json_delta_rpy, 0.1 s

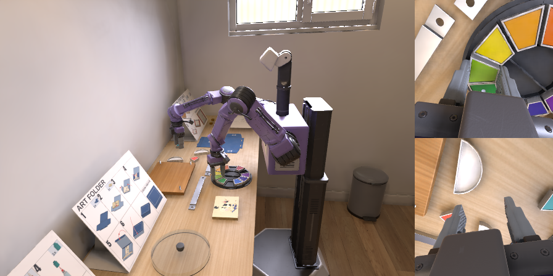R 616 -200 91, 0 0 -100, 54 -84 0, 60. L 371 62 32, 0 1 -100, -91 -41 0, 42. Base. Camera 281 1330 816, 10 -91 -41, -100 -8 -6

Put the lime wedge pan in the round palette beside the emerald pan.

{"left": {"grip": 0.34}}
